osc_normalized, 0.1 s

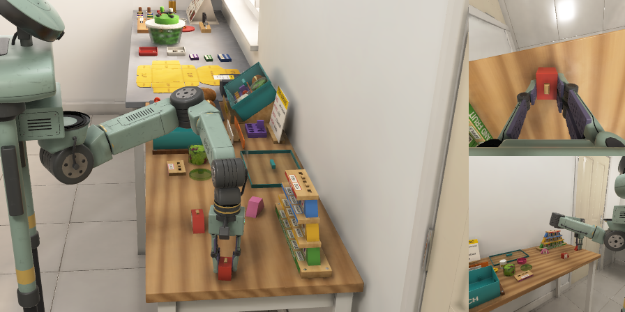R 584 -272 33, 0 0 -100, -94 33 0, 31. Base. Camera 218 -1609 926, 25 88 -40, 96 -26 3

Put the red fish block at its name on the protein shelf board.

[0.001, 0.000, 0.021, 0.000, 0.000, 0.000, 1.00, 0.000, 0.000, 0.000]
